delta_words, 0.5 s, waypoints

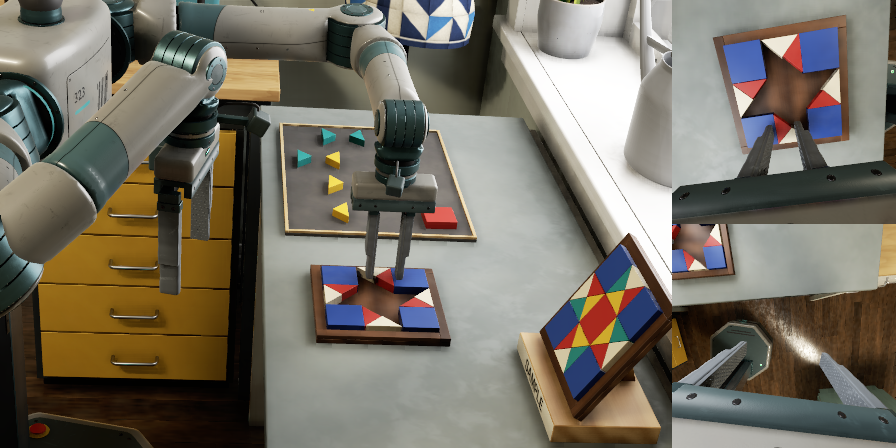R -133 740 1231, 0 100 0, -16 0 -99, 128. L 154 932 1551, 0 100 0, -100 0 -6, 37. Camera 967, 4 48 88, 100 -8 0

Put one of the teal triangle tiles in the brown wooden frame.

R right 0 tipaway 0 L right 1 up 17 away 12 close 2
